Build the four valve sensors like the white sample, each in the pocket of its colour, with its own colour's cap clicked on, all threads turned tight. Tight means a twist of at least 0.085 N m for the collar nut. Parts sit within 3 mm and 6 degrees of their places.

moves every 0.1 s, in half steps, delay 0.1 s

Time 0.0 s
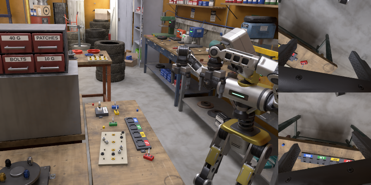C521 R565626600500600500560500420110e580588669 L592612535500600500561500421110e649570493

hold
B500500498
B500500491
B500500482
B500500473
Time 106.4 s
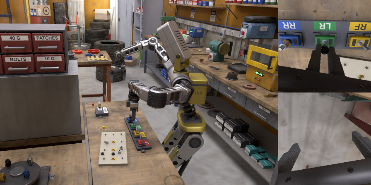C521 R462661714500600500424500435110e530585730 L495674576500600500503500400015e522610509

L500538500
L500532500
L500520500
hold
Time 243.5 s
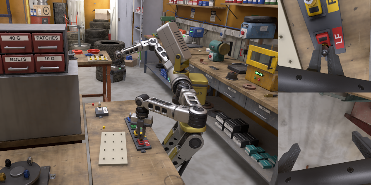C521 R462661714500600500424500435110e530586730 L506678532500600500595500467013e567625493

L500500500500602500500
L502502499500602500500
L500500500500602500500
L500500500500602500500
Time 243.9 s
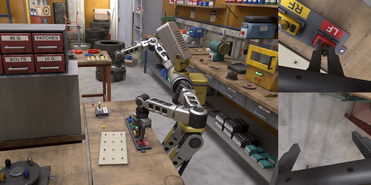C521 R462661714500600500424500435110e530586730 L506678532499600500553500415013e567625493

L500500500500604500500
L500500500500604500500
L500500500500578500500
L500500500500536500500
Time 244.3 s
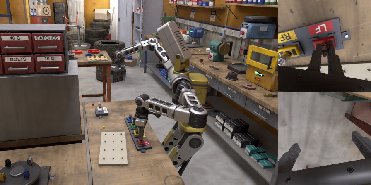C521 R462661714500600500424500435110e530586730 L506678532499600500470500405013e567625493

L500500500500510500500
hold
hold
L500500500500500500511
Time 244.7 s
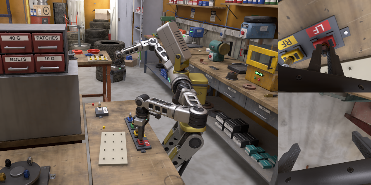C521 R462661714500600500424500435110e530586730 L506678532499600500461500408013e567625493

hold
hold
hold
L500500500500476500500
L500500500500432500500
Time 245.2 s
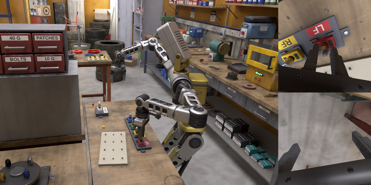C521 R462661714500600500424500435110e530586730 L506678532499600500461500408024e567625493

L500500500500404500500
L500500500499396498500
L500500500499394498500
L500500500500394500500
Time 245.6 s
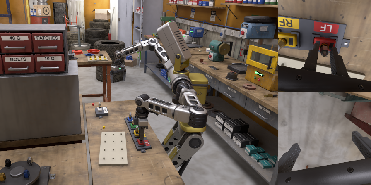C521 R462661714500600500424500435110e530586730 L506678532500600500524500403024e567624493

L502500499500394500500
L500500500500394500500
L500500500500396500500
L500500500500396500500
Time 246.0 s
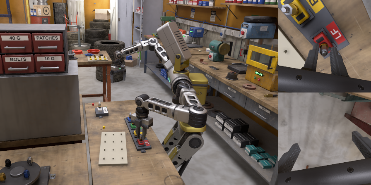C521 R462661714500600500424500435110e530586730 L506678532500600499587500450024e567624493

L500500500500394500500
L500500500500394500500e500504500
L500500500500394500500
L500500500500394500500
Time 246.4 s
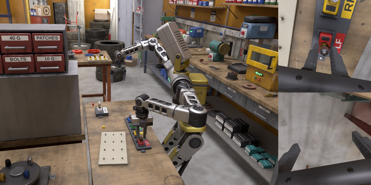C521 R462661714500600500424500435110e530586730 L506678532500600500596500528024e567624493

L500500500500394500500
L500500500500396500500
L500500500500396500500
L500500500500394500500
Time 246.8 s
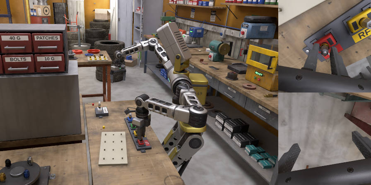C521 R462661714500600500424500435110e530586730 L506678532500600500555500584024e567624493

L500500500499394498500
Re498500501 L500500500499394498500e498508501
L500500500500394500500
L498498501498394501500
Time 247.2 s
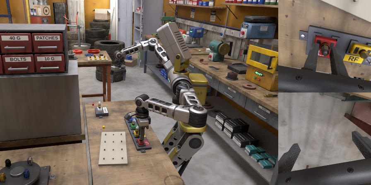C521 R462661714500600500424500435110e530586730 L506678532501600500468500595024e567625493

L501502502499396498500
L500500500500396500500
L500500500500394500500
L500500500500394500500
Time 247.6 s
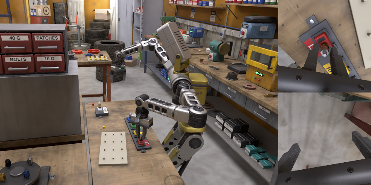C521 R462661714500600500424500435110e530586730 L506678532500600500410500543024e567625493

L500500500500418500500
L500500500500462500500
hold
L500500500500500500500
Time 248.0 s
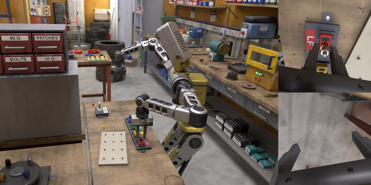C521 R462661714500600500424500435110e530586730 L506678532500600500401500487024e567624493

L500500500500500500476
hold
hold
hold
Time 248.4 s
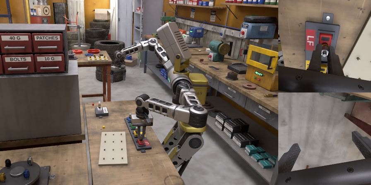C521 R462661714500600500424500435110e530586730 L506678532500600500401500487013e567624493

L500500500500510500500
L500502500500524500500
L500502500500548500500
L500502500500578500500
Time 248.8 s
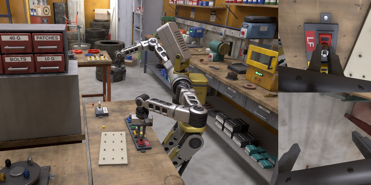C521 R462661714500600500424500435110e530586730 L506678532500600500400500500013e567624493

L500502500500598500500
L500502500500602500500
L500502500500602500500
Re498500501 L500502500500602500500e500506500
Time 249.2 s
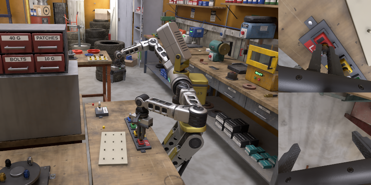C521 R462661714500600500424500435110e530586730 L506678532500600500419500559013e567624493

L500502500500602500500
L500502500502602499500
L502502499502604499500
L502502499500604500500
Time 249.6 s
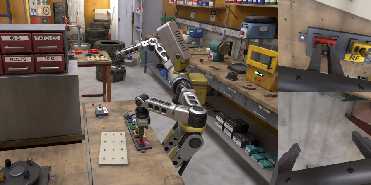C521 R462661714500600500424500435110e530586731 L506678532500600500484500599013e567624493

L502502499500602500500
L502502499500602500500
L502500499500602500500
L502500499500602500500
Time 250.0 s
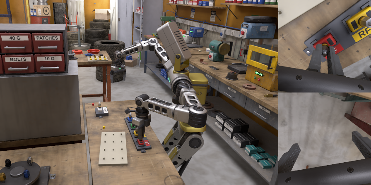C521 R462661715500600500424500435110e530586731 L506678532500600500566501575013e567624493

L502502499499602498500
L500500500499602498500
L500500500500602500500e500504500
L500500500502604499500
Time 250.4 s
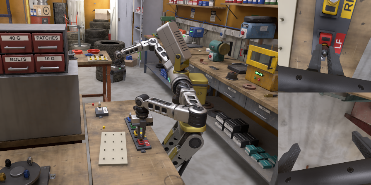C521 R462661715500600500424500435110e530586731 L506678532500600499599500516013e567624493

L500500500500604500500
L500500500500602500500
L500500500500602500500
L500500500500602500500
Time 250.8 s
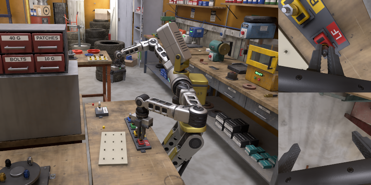C521 R462661714500600500424500435110e530587731 L506678532500600500581500442013e567624493

L500500500500602500500
L500500500500602500500
Re498500501 L500500500500602500500e500508500
L502500499500602500500
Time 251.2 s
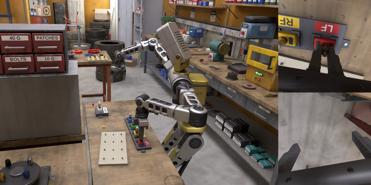C521 R462661714500600500424500435110e530587731 L506678532499600500517500401013e567624493

L500500500500580500500
L502502499500538500500
L500500500500510500500
hold
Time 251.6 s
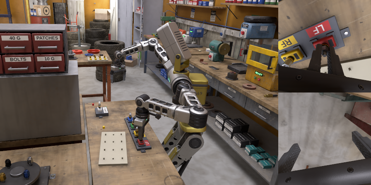C521 R462661714500600500424500435110e530586731 L506678532499600500462500408013e567625493

hold
L500500500500500500511
hold
hold
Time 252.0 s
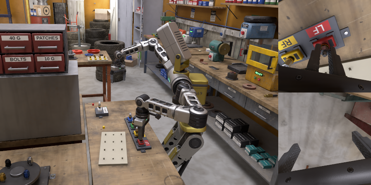C521 R462661714500600500424500435110e530586731 L506678532500600500462500408017e567625493

hold
L500500500500474500500
L500500500500432500500
L500500500500404500500
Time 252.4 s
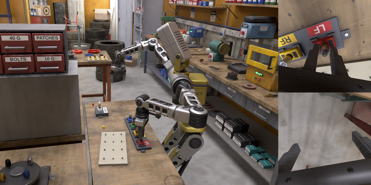C521 R462661714500600500424500435110e530586731 L506678532500600500469500405024e567625493

L500500500500396500500
L500500500500396500500
L500500500499396498500
L500500500500394500500
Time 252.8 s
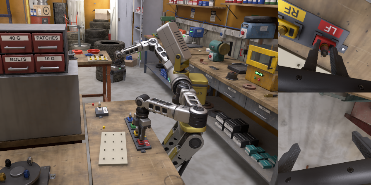C521 R462661714500600500424500435110e530586731 L506678532500600500552500414024e567624493

L500500500500394500500
L500500500500394500500
L500500500500394500500
L500500500500394500500
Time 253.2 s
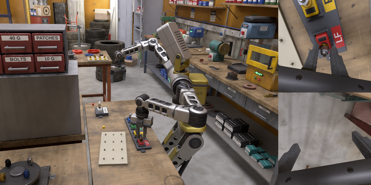C521 R462661714500600500424500435110e530586731 L506678532500600499598500478024e567624493

Re498500501 L500500500500394500500e500506500
L500500500500396500500
L500500500500396500500
L500500500500394500500
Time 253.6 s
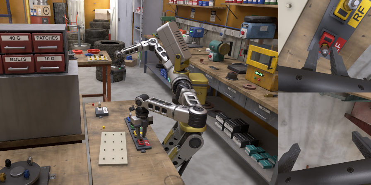C521 R462661714500600500424500435110e530586731 L506678532500600500583500555024e567625493

L500500500500394500500
L500500500500394500500
L500500500500394500500
L500500500500396500500
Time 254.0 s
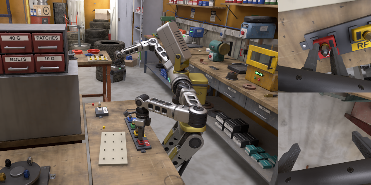C521 R462661714500600500424500435110e530586731 L506678532500600500518500598024e567624493

L500500500500396500500
L500500500500394500500
L500500500500394500500e500504500
Re497494495 L500500500500394500500
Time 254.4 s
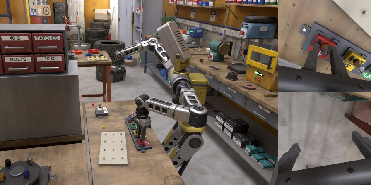C521 R462661714500600500424500435110e530586731 L506678532500600500441500581024e567624493

L500498500500394500500e500502500
L500500500499394498500
L500500500499396498500
L500500500500420500500
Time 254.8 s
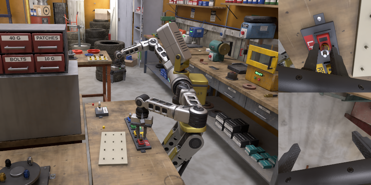C521 R462661715500600500424500435110e530586730 L506678532500600500401500514024e567624493

L500500500500460500500
hold
hold
L500500500500502500476
hold
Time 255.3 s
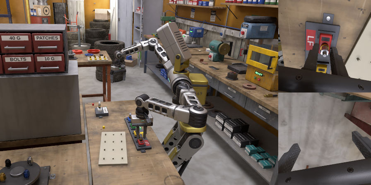C521 R462661714500600500424500435110e530586730 L506678532500600500401500486024e567624493

hold
hold
L500502500500508500500
L500502500500524500500
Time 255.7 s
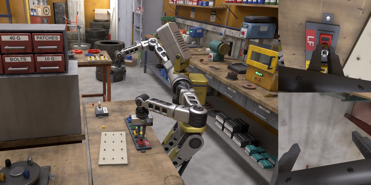C521 R462661714500600500424500435110e530586730 L506678532500600500401500487013e567624493

L500502500500550500500
L500502500500578500500
L500502500501596502500
L500502500503602501500
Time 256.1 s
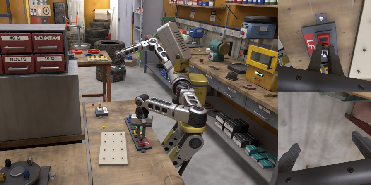C521 R462661714500600500424500435110e530586730 L506678532500600500401500515013e567624493

Re498500501 L500502500502604499500e500506500
L500502500500602500500
L501502502500602500500
L503502501500602500500
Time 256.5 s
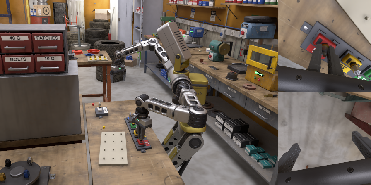C521 R462661714500600500424500435110e530586730 L506678532500600500448500585013e567625493

L502502499502604499500
L502502499502604499500
L502502499500602500500
L502502499500602500500
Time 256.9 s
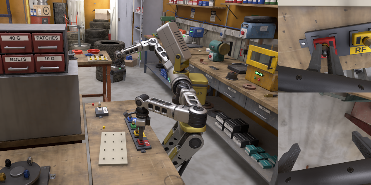C521 R462661715500600500424500435110e530586730 L506678532500600500523500597013e567624493

L502502499500602500500
L502502499499602498500
L502502499499602498500
Re500498500 L502502499499602498500e498506501
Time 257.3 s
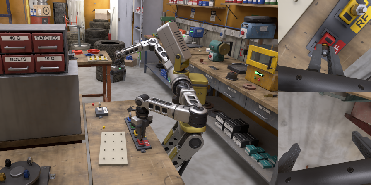C521 R462661715500600500424500435110e530586730 L506678532500600500585501553013e567624493

L502502499500602500500
L500502500502602499500
L500502500499602498500
L500502500499604498500
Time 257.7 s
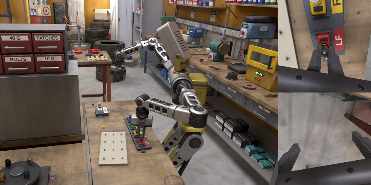C521 R462661715500600500424500435110e530586730 L506678532500600500598500478013e567625493

L500502500500604500500
L500502500500602500500
L500502500500602500500
L500502500500602500500
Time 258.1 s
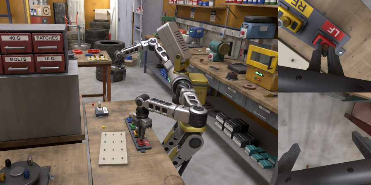C521 R462661714500600500424500435110e530586730 L506678532500600500553500415013e567624493

L500502500500602500500
L500502500500604500500e500504500
L500500500500580500500
L500500500500538500500
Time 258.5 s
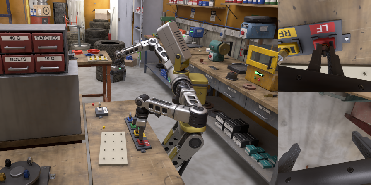C521 R462661715500600500424500435110e530586730 L506678532500600500478500403013e567624493

hold
hold
L500500500500498500511
hold
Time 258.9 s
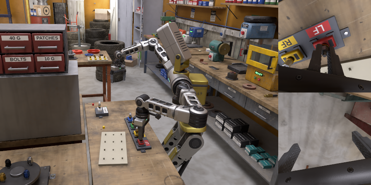C521 R462661714500600500424500435110e530586730 L506678532500600500462500408013e567624493

L500500500500500500500
hold
L500500500500492500500
L500500500500456500500
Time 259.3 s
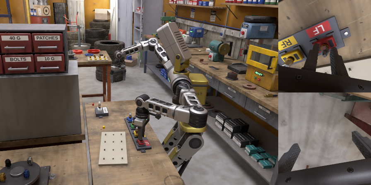C521 R462661714500600500424500435110e530586730 L506678532500600500462500407024e567624493

L500500500500416500500
L500500500500398500500
L500500500500394500500
L500500500500394500500
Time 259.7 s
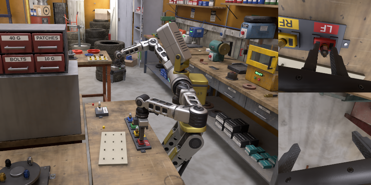C521 R462661714500600500424500435110e530586730 L506678532500600500524500403024e567624493

L500502500500396500500
L500500500500396500500
L500500500500394500500
L500500500499394498500
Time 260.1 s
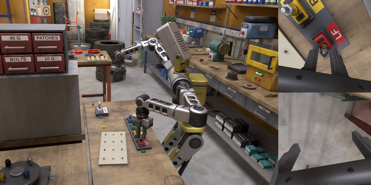C521 R462661714500600500424500435110e530586730 L506678532499600500581500442024e567624493

L500500500500394500500
L500500500500394500500
L500500500500394500500
Re500500500 L498500501500396500500e500508500
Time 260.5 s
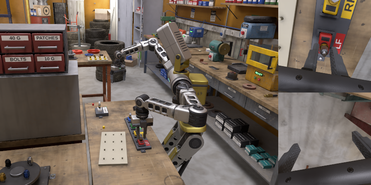C521 R462661714500600500424500435110e530586730 L506678532500600499598500519024e567624493

L500500500500396500500
L500500500500394500500
L500500500500394500500
L500500500500394500500
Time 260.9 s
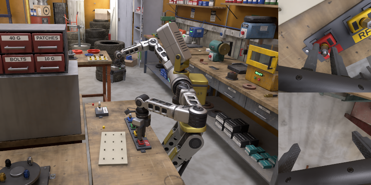C521 R462661714500600500424500435110e530586730 L506678532500600500546500589024e567624493

L500500500500394500500
L500500500500394500500
L500500500500396500500
L500500500500396500500
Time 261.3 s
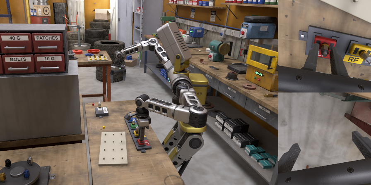C521 R462661714500600500424500435110e530586730 L506678532500600500468500595024e567624493

L500500500500394500500
L500500500499394498500
L500500500499394498500
L500500500500394500500
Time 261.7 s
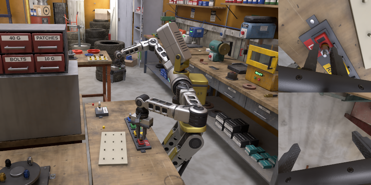C521 R462661714500600500424500435110e530586730 L506678532500600500414500551024e567624493

L500500500500402500500e501504497
L500500500500440500500
L500500500500480500500
hold
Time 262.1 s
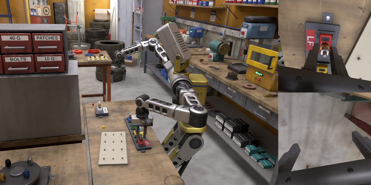C521 R462661714500600500424500435110e530587730 L506678532500600500401500488024e567624493

L500500500500500500476
hold
hold
hold
